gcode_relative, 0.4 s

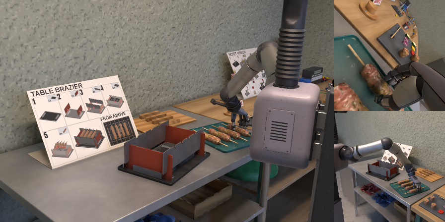R 316 -613 29, 0 0 -100, -43 -90 0, 32, tips 12 17 105, 18 61 105, 4 62 105, -11 62 102. Base. Camera -79 1080 641, 39 -87 -30, -91 -41 2

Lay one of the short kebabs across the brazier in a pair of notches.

G91 G1 X1.0 Y0.2 Z-2.2 A0.0 B0.0 C0.0 S17.8
M100 (thumb) 0.1 -0.5 -0.9
M100 (index) 0.0 -1.0 0.1
M100 (middle) 0.0 -5.2 0.0
M100 (ring) 0.0 -5.3 0.0
